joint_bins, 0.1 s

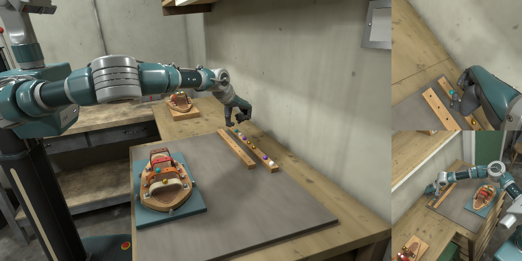R joints 102 18 -113 67 99 -40 13, 702 29 52, 1 0 -100, 81 59 1, 9, tips 17 30 107, 18 64 108, 6 43 74, -10 40 66, -21 39 59. Torso joints 615. Base. Camera 559 -780 415, -1 91 -41, 100 -3 -8

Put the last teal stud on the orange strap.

128 128 128 128 128 128 128 23 128 128 128 128 128 128 128 128 128 128 128 128 128 128 128 128 128 128 128
